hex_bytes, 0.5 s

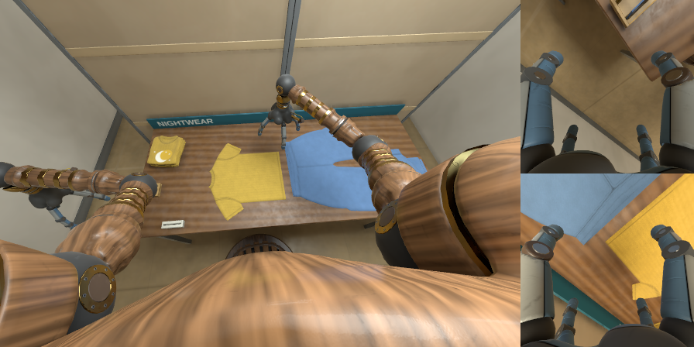R 108 763 650, 0 100 0, -99 0 -16, 195, tips 0 -110 179, 109 0 179, 0 109 179, -109 0 179. L -823 777 240, 0 100 0, 99 0 16, 195, tips 0 110 179, 110 0 179, 0 -110 179, -110 0 179. Base. Camera 969, 0 89 45, 100 0 0

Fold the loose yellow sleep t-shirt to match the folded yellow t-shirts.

80C7F47F98008008000008008008008008008008008008008008008007F480C7F18008008000008008008008008008008008008008008008009479C075D
